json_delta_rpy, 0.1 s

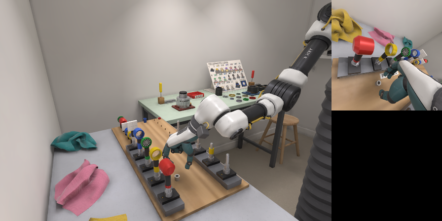R 567 -456 73, -1 1 -100, 47 -89 -1, 40, tips 15 19 124, 24 74 125, 6 74 125, -10 40 66, -21 39 60. Base. Camera 979 -102 459, -67 -66 -34, -69 72 -4

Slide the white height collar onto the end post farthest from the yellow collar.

{"arm": {"position": {"x": 1.8, "y": -0.5, "z": -4.2}, "rotation": {"roll": 0.0, "pitch": 0.0, "yaw": -0.5}}}
